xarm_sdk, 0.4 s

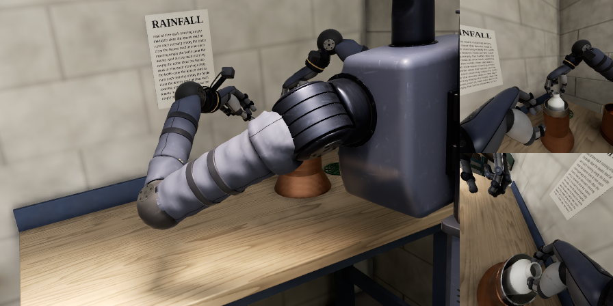R 591 -177 971, 0 1 -100, 84 54 1, 26, tips 15 27 124, 24 68 125, 6 68 125, -10 43 56, -22 42 51. L 540 27 1013, -10 -69 -72, -76 52 -39, 25, tips 15 -27 124, 24 -66 125, 6 -66 125, -10 -41 66, -21 -39 60. Base. Camera -479 705 1294, 82 -48 -30, -53 -84 -12
right.set_servo_cartesian([590.5, -176.7, 971.5, 179.4, -0.4, 122.8])
right.set_gripper_position(229)
right.move_thumb(15.1, 26.9, 123.9)
right.move_index(24.1, 67.6, 125.2)
right.move_middle(6.0, 67.9, 125.0)
right.move_ring(-9.7, 43.1, 55.8)
right.move_little(-21.8, 41.6, 51.0)
left.set_servo_cartesian([540.1, 27.4, 1013.1, -151.6, -35.0, -141.6])
left.set_gripper_position(217)
left.move_thumb(14.8, -26.9, 124.0)
left.move_index(23.6, -66.5, 125.2)
left.move_middle(6.2, -66.3, 124.8)
left.move_ring(-10.0, -40.5, 65.9)
left.move_little(-21.1, -39.4, 59.5)
base.move(0.0, 0.0, 0.0)

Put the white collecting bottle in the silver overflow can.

right.set_servo_cartesian([590.9, -176.8, 907.4, 179.4, -0.5, 122.8])
right.set_gripper_position(97)
right.move_thumb(18.0, 50.9, 115.9)
right.move_index(22.1, 54.4, 121.2)
right.move_middle(5.9, 56.7, 120.8)
right.move_ring(-9.8, 43.4, 55.6)
right.move_little(-21.2, 40.8, 51.8)
left.set_servo_cartesian([540.0, 27.3, 1013.1, -151.6, -35.0, -141.6])
left.set_gripper_position(216)
left.move_thumb(14.6, -26.8, 123.8)
left.move_index(24.1, -66.9, 125.5)
left.move_ring(-10.1, -40.5, 66.0)
left.move_little(-20.8, -39.5, 59.5)
